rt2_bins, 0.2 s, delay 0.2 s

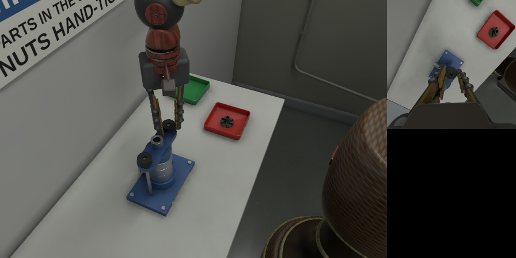R 553 327 172, 0 1 -100, -68 -74 -1, 30. Camera 230 692 670, 39 -56 -73, -82 -57 0

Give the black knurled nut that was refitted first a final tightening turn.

0 128 128 128 128 128 128 213
